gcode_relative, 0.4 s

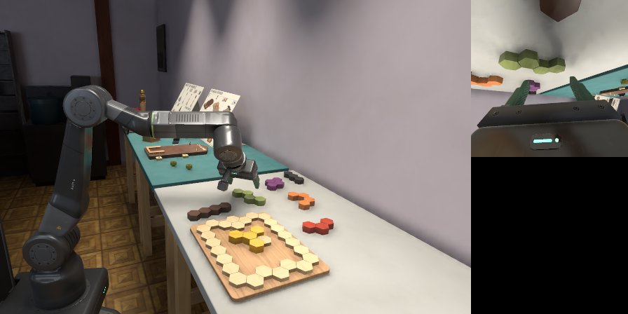R 636 65 871, 32 60 -73, -88 47 0, 82. Camera 470 -857 1245, 14 95 -29, 99 -14 3

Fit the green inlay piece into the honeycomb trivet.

G91 G1 X-0.9 Y1.2 Z-19.9 A0.0 B0.1 C-0.5 S81.9
